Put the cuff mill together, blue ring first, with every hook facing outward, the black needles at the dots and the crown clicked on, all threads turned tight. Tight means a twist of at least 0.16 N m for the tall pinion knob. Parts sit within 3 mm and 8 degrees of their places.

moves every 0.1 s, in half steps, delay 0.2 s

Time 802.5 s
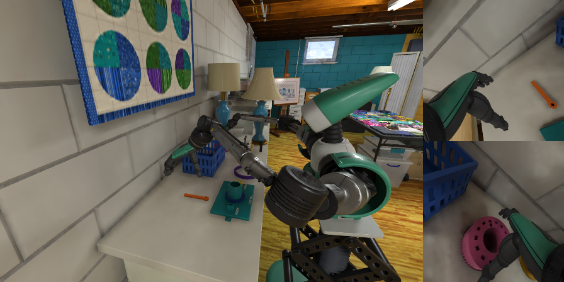C520 R518624588500600500404500528096t515463606i521630607m504630608r488631604l470624585e619577550 L475589412500600500596500472096t515511623i521395624m504395625r487394622l472397603e543559333

hold
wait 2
Rt500503503i500497503m500497503r500497503l501497504
Rt500509508i500491507m500492507r500491507l502492508
Rt500512510i500487510m500488510r500488510l502489511
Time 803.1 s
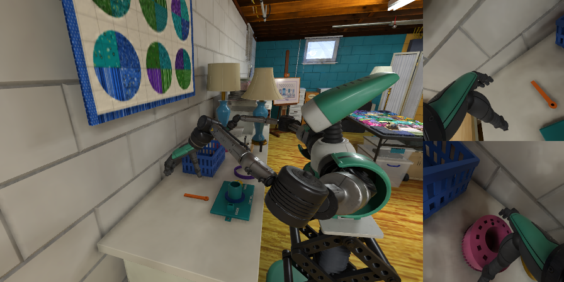C520 R518624588500600500404500528096t515464606i521629608m504629609r488631605l470623586e619578550 L475589412500600500596500472096t515511623i521395624m504395625r487394622l472397603e543559333

Rt500510508i500487509m500488509r500488509l501494506
Rt500502502i500499501m500500499r500495504l499500500
Rt500499498l500502498
Rt500501499i500496501m500499499r500499500l500500499
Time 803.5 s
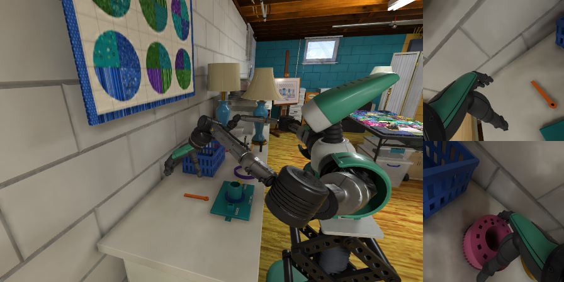C520 R518624588500600500404500528096t515472614i521620616m504619618r488617616l472614596e619578550 L475589411500600500596500472096t515511623i521395624m504395625r487394622l472397603e543559333

Rt500504502r500496502l500497502
Rt500506504
hold
Rt500504502i499496503m500498502r500499501
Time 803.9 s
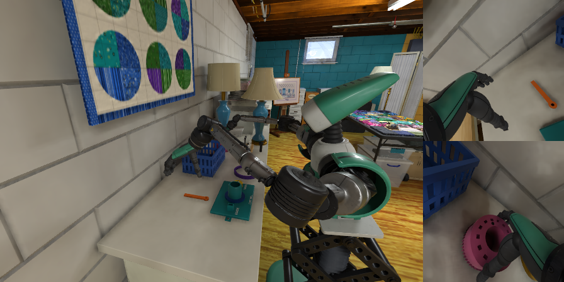C520 R518624588500600500404500528096t515473615i521618616m504618617r488614617l473609599e619578550 L475589411500600500596500472096t515511623i521395624m504395625r487394622l472397603e543559333

Rt500504502i499494503m500497502r500499501l499502499
Rt500506502i499492504m500496502r500498502l499501499
Rt499506503i500490505m500494503r500496502l499500500
Rt498506502i500489505
Rt497506502i500488505m500494502r500496501
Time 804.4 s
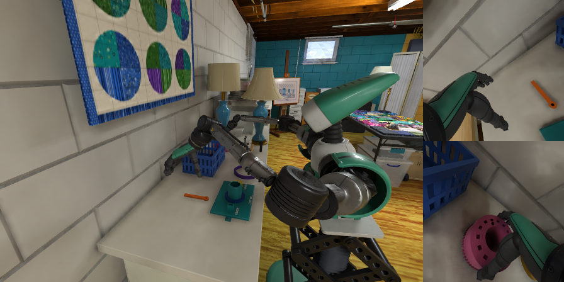C520 R518624588500600500404500528096t516478617i521618616m504617618r488614618l472608599e619578550 L475589411500600500596500472096t515511623i521395624m504395625r487394622l472397603e543559333

R502500499t497507503
R500488500t497508503i500487506m500494502r500496501
R500474500
R500468500t499511504i499487505
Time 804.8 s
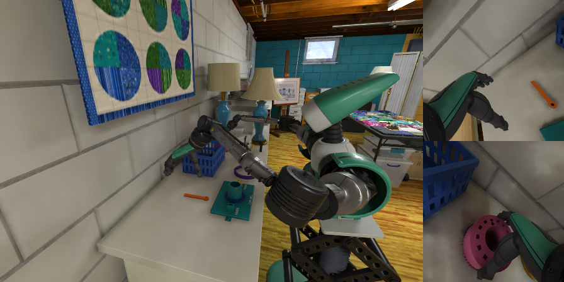C520 R518623588500600500404500528096t515477617i522617618m504616620r487612618l471608600e619578550 L475589412500600500596500472096t515511623i521395624m504395625r487394622l472397603e543559333

R502474499
R500482500t499513504i499486505m501493501r501497501
hold
Rt498515504i499485505r501496501
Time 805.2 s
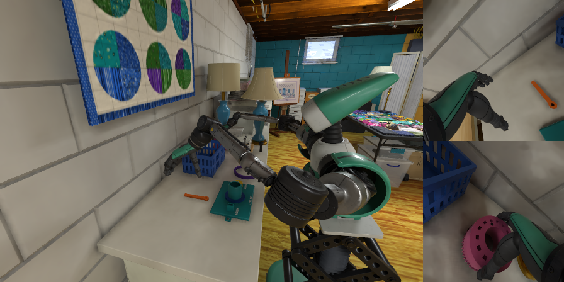C520 R518619588500600500404500528096t515477617i522617618m504616620r487612618l471608600e619577550 L475589412500600500596500472096t515511623i521395624m504395625r487394622l472397603e543559333

hold
Rt498515505i499484506m500492502r501495502
Rt498516505i499483506m500491502
hold
Rt498518505i499482506r501494502
R502494499t498519506m500491502r501493502
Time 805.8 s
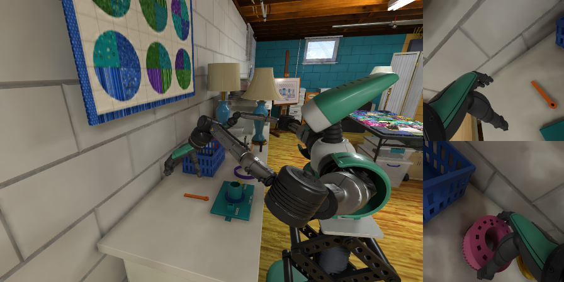C520 R518619588500600500404500528096t515478617i522617618m504616620r488612619l471608600e618577550 L475589412500600500596500472096t515511623i521395624m504395625r487394622l472397603e543559333

R502474499t498520506i498481506m500490502
R501446497t498521506i498480506
R499410488t498523506e495470496
R500388476e494462495
R502384450t498525506i499480506m501490502r501493502e501466494
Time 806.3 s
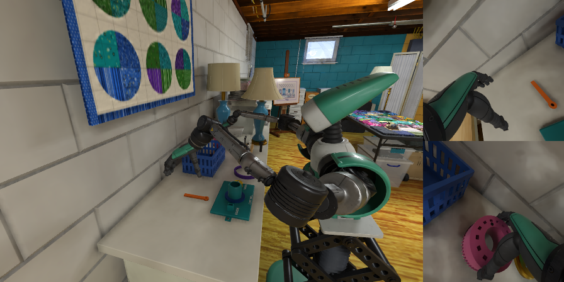C520 R518612588500600500404500528096t515477617i521616618m504615620r488612619l471608600e618574549 L475589412500600500596500472096t515511623i521395624m504395625r487394622l472397603e543559333

R504398422e512474496
R508428395t498526507i499478507m501489503r501492503e520482501
R507454376e523490501
R507478366498500501500t498528507i498477507m501488503r501491503e521496502
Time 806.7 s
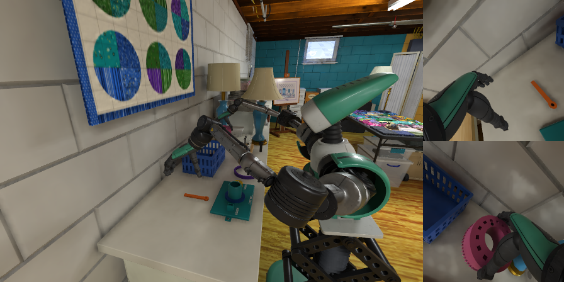C520 R519590575500600500404500529096t515478617i522616618m504615620r488612619l471608600e620568549 L475589412500600500596500472096t515511623i521395624m504395625r487394622l472397603e543559333

R508492363e513496501
R508498361t498531508i498476507r501490503
R508502361
R508500361497500499500t498533508i499475507m500488502
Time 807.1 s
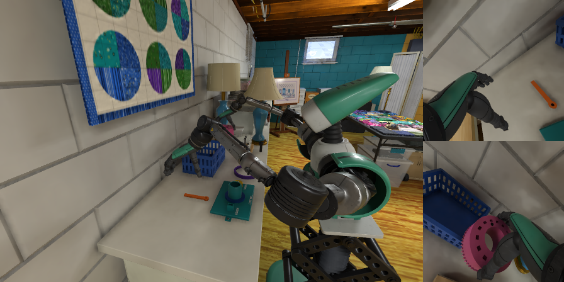C520 R520586548499600500404499529096t515477617i521616618m504615620r487611619l471608600e623567549 L475589412500600500596500472096t515511623i521395624m504395625r487394622l472397603e543560333

R508498361e472480490
R508498363t498536508i499475507m500488502r501492502e463470485
R508498363t498537508i498474507m501487502e455466480
R508498363t498536508e447468476
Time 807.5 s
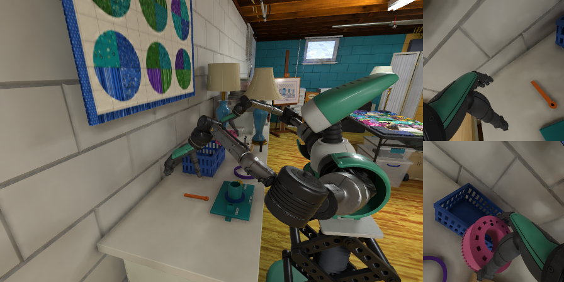C520 R521586519499600500404499529096t515476617i522615619m504614621r487610620l471608600e617563547 L475589412500600500596500472096t515511623i521395624m504395625r487394622l472397603e543560333

R509498362t498532508i498476507m501489502r501491503e441466470
R508498363497500499500t497529507i499478506e433462459
R508496363t497527507i499479506m501490502r502492502e430456448
R508498363t497525507r501494502e429456440
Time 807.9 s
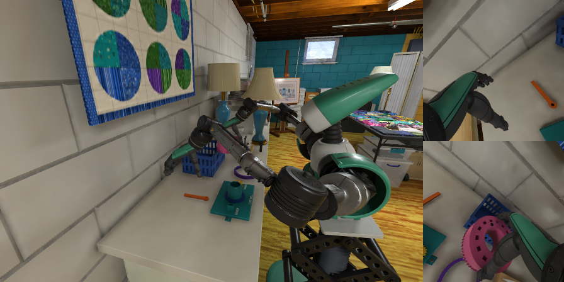C520 R523587490499600499404499529096t515476617i521615619m504614621r487611620l471608600e605555540 L475589412500600500596500472096t515511623i521395624m504395625r487394622l472397603e543559333

R508496363498498501500t497524507i498480506e429458430
R508500363m500491502r501493502e429464422
R508504368498500501500t497523506e434468415
R507522381t497522506i498481505m500491501e442478419
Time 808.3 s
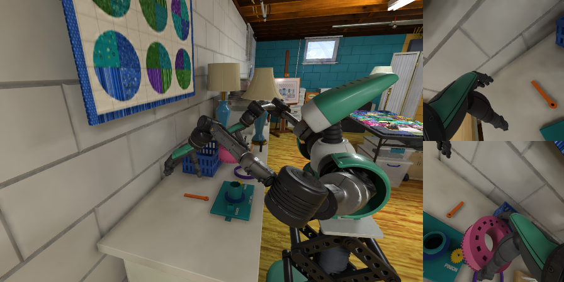C520 R524587461499600498404499529096t515476617i522615619m504614621r488611620l471608600e589547526 L475589412500600500596500472096t515511623i521395624m504395625r487394622l472397603e543560333

R506540403t497521506e449494430
R504552439t497521506e465506456
R504552471t498534508i499474507m501487502r501491503e478512479
R503538491t499540508i499471507m501485503e489512495
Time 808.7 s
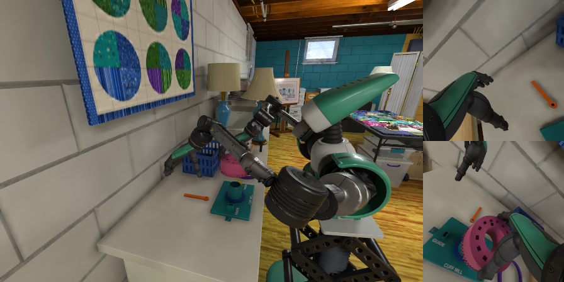C520 R525593437498600498404499529096t515477617i521615618m504615620r487611620l471608600e579544511 L475589411500600500596500472096t515511623i521395624m504395625r487394622l472397603e543559333

R502520499t499542508i498470507
Rt499539508i498472507m500486502r501493502
Rt499537508i498473507r502494502
Rt498535508i498474507m500487502
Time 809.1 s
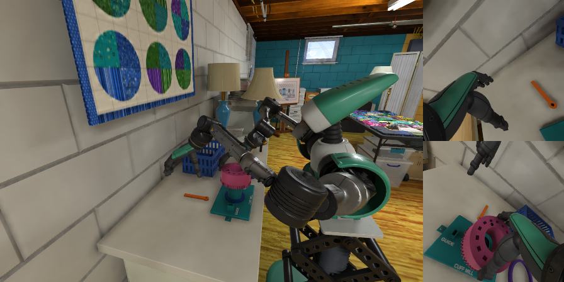C520 R525600435498600498404499529096t515477617i521614618m504614620r487611620l471608600e577546510 L475589412500600500596500472096t515511623i521395624m504395625r487394622l472397603e543560333

Rt498533508i498475507
Rt498532507i498476506m501488502
Rt498530507
Rt498529507i498477506m501489502
Rt498533508i498475507m500487502
